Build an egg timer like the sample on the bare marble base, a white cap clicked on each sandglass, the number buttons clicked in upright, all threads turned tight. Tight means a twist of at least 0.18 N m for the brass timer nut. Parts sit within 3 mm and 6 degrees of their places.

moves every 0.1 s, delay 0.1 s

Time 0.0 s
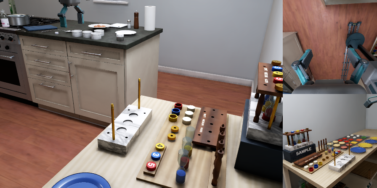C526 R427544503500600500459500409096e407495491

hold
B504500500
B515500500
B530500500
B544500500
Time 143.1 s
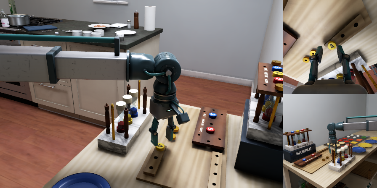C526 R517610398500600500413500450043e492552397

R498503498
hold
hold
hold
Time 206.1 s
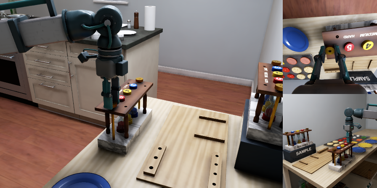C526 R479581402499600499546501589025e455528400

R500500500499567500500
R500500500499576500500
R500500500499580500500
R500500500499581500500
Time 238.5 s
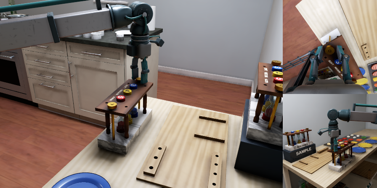C526 R498582452500600500564500423041e475528444

R500500500
R500500500
hold
hold
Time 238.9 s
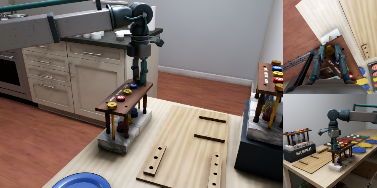C526 R498582453500600500564500423026e475528444

hold
R500500500500505500500
R500500500500514500500
R500500500500523500500
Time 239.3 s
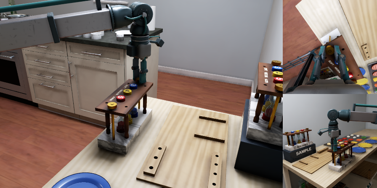C526 R498582452500600500563500423025e475528444

R500500500500529500500
R500500500500531500500
R500500500500532500500
R500500500500529500500
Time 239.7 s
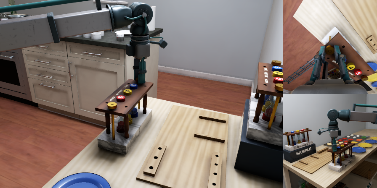C526 R498582452500600500541500409025e475528444

R500500500500523500500
R500500500500495500500
hold
hold
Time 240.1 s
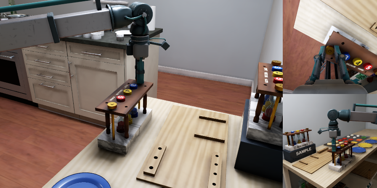C526 R498582452500600500519500402025e475528444

hold
hold
R500500500500506500500
R500500500500514500500
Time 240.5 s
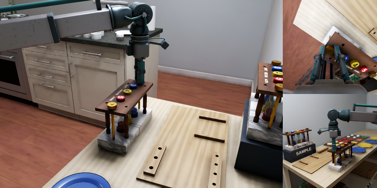C526 R498582452500600500529500404025e475528444

R500500500500519500500
R500500500500518500500
R500500500500513500500
hold
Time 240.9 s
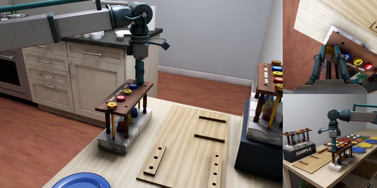C526 R498582452500600500514500401025e475528444

hold
hold
hold
R500500500500502500514
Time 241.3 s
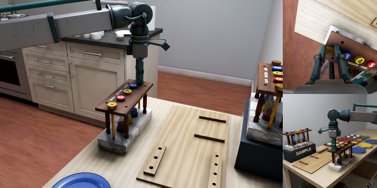C526 R498582452500600500509500400025e475528444

hold
hold
hold
hold
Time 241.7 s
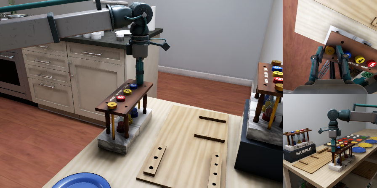C526 R498582452500600500508500400040e475528444

hold
R500499500500500500503
R500495500
R499487500
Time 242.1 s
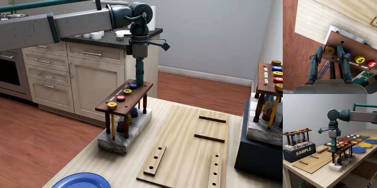C526 R498582452500600500507500400042e475528444

R498474499
R495462498500500501510
R488452496
R480449493500500500512
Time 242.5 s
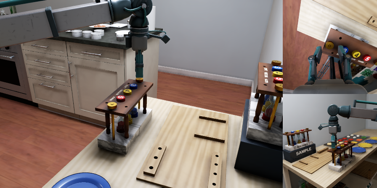C526 R498573452500600500507500400052e474522444

R471456490500500500500
R466469488
R470485489
R477497492
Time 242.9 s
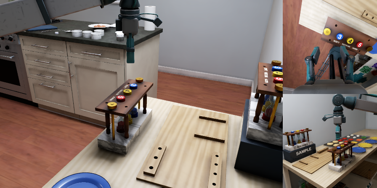C526 R489560449500600500507500400060e467510441

R487502495
R494503498
hold
hold
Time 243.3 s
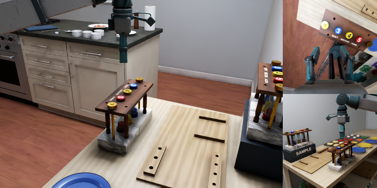C526 R484560447500600500507500400060e462510439

hold
hold
hold
hold
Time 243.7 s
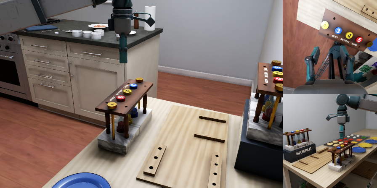C526 R484560447500600500507500400060e462510439

hold
hold
hold
hold
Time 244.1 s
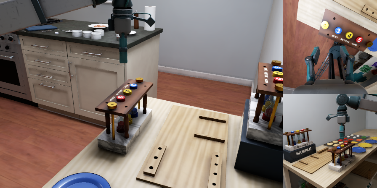C526 R484560447500600500507500400060e462510439

done
